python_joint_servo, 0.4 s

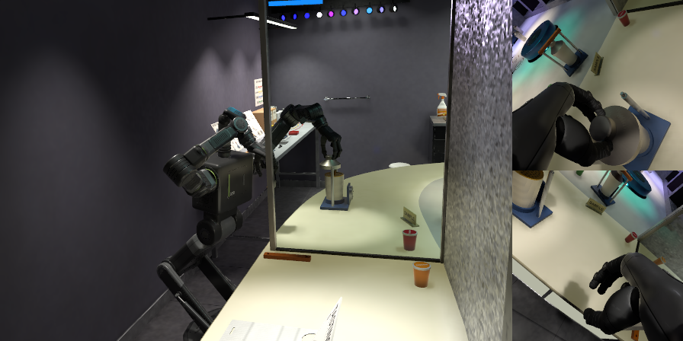R joints 136 55 -81 120 -76 89 -130, 364 -164 223, 0 0 -100, 94 35 0, 28, tips 15 25 125, 24 68 126, 6 68 125, -10 40 66, -21 40 59. L joints -20 138 52 99 115 -64 33, 485 197 233, 0 1 -100, -97 23 0, 33, tips 15 -21 124, 24 -69 125, 6 -69 125, -10 -43 56, -22 -42 51. Torso joints 233. Base. Camera 1342 -1669 663, -55 80 -23, 83 55 -5
right.servo_j([2.370, 0.957, -1.407, 2.101, -1.323, 1.550, -2.265])
right.gripper.move(0.028)
right.move_thumb(0.015, 0.025, 0.125)
right.move_index(0.024, 0.068, 0.126)
right.move_middle(0.006, 0.068, 0.125)
right.move_ring(-0.010, 0.040, 0.066)
right.move_little(-0.021, 0.040, 0.059)
left.servo_j([-0.344, 2.414, 0.901, 1.723, 2.010, -1.122, 0.574])
left.gripper.move(0.033)
left.move_thumb(0.015, -0.021, 0.124)
left.move_index(0.024, -0.069, 0.125)
left.move_middle(0.006, -0.069, 0.125)
left.move_ring(-0.010, -0.043, 0.056)
left.move_little(-0.022, -0.042, 0.051)
torso.move(0.233)
base.move(0.000, 0.000, 0.000)

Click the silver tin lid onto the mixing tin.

left.servo_j([-0.394, 2.411, 0.872, 1.730, 1.967, -1.058, 0.577])
left.gripper.move(0.018)
left.move_thumb(0.017, -0.043, 0.119)
left.move_index(0.022, -0.058, 0.122)
left.move_middle(0.006, -0.059, 0.122)
left.move_ring(-0.010, -0.042, 0.056)
left.move_little(-0.022, -0.042, 0.052)
